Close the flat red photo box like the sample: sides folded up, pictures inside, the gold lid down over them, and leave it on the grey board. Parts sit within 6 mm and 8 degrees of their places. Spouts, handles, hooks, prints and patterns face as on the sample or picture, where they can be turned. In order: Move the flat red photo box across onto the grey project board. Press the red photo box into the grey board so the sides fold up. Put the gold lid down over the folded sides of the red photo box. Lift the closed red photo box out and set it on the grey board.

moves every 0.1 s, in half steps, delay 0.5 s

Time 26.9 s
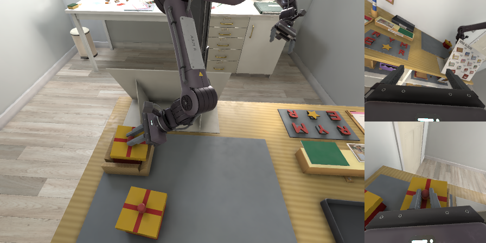C548 R455618338416554495481479596020e496526388 L626600470467540414411457515110e625554598

R493514510
R489518514
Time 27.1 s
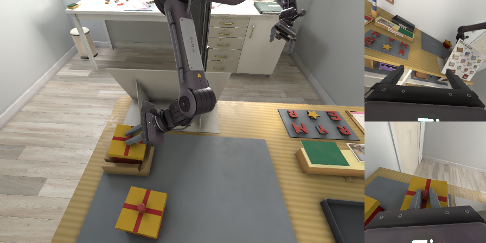C548 R454618338415553496482479596020e496527388 L626600470467540414411457515110e625554598

R484518518
R482510524
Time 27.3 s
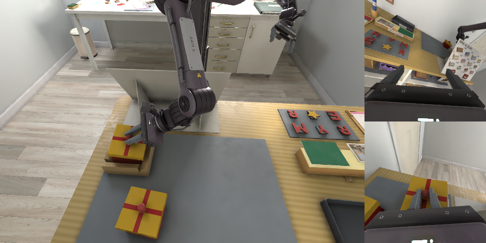C548 R454618338415553496482479596020e496527388 L626600470467539414411457515110e625554598

R481502525
R483498521497500499500
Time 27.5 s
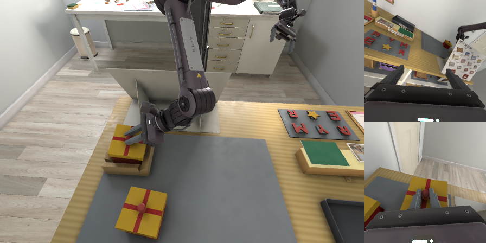C548 R454619339415553496482479596020e496528388 L626600470467539414411457515110e625554598

R486500518494500496500
R489508514488500488500
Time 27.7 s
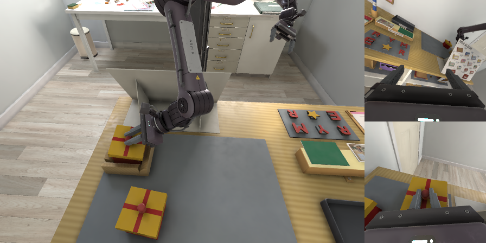C548 R453621340415553496482479596020e496528388 L626600470467540414411457515110e625554598

R490512511481500483500
R495514509480502481500
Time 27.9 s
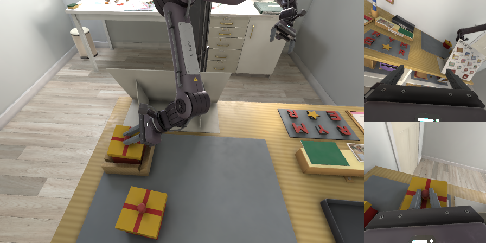C548 R451622342415553496482479596020e494527388 L626600470467539414411457515110e625554598

R500514504483502483500
R504512498489500492500
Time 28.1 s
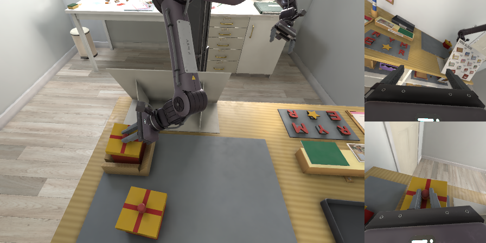C548 R449622344416554495482481596020e493524388 L626600470467539414411457515110e625554599

R508510494
R508512494499500498500
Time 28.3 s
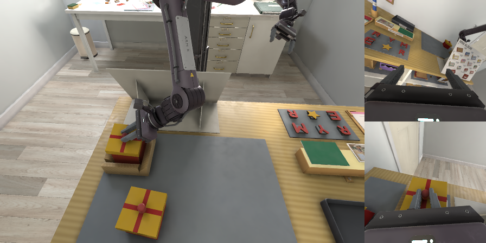C548 R448624345419558491481488597020e492519388 L627600470467539414411457515110e625554598

R504512498
R501510502
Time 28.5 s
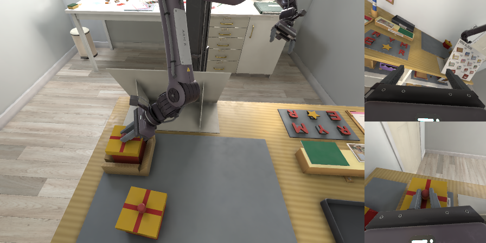C548 R448625345423563488481496598020e491516388 L626600470467539414411457515110e625554598

R501506502
R501504502
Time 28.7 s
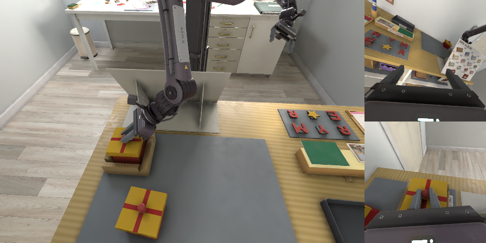C548 R448627345424564486481500598020e491517388 L626600470467539414411457515110e625554598

hold
hold
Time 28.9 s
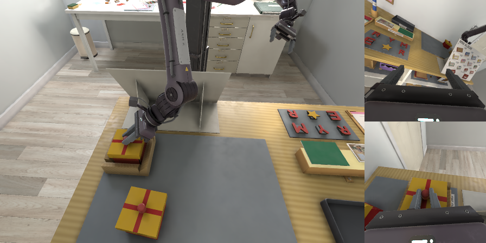C548 R449628344425564486481500598020e492518388 L626600470467540414411457515110e625554598

R501500502
R501494502
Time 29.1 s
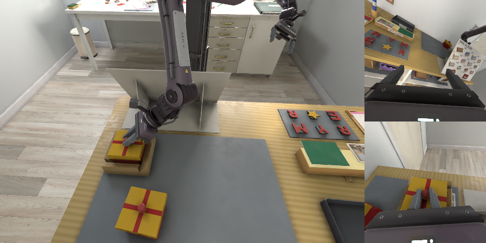C548 R449629344425564486481500598020e492519388 L626600470467539414411457515110e625554598

R499482503
R499468503
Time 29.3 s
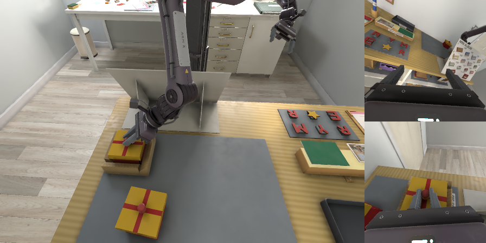C548 R449629344425564486481500598020e492519389 L626600470467539414411457515110e625554598

R499454503
R500444504
R506440499
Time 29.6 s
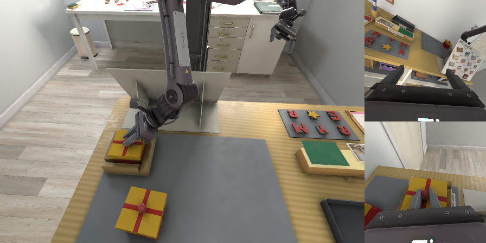C548 R449629344425564486481500598020e492519388 L626600470467539414411457515110e625554598

R517444494500498500500
R538452487500494500500
